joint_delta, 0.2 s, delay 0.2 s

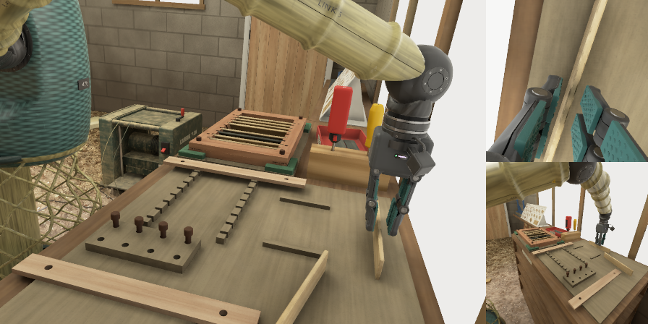R joints 119 35 32 66 -49 -68 -65, 917 -449 62, 0 0 -100, -97 24 0, 22. Torso joints 523. Base. Camera 693 -976 344, -3 93 -36, 100 6 7

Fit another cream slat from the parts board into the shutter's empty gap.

R496501496506497514503500 B500500500
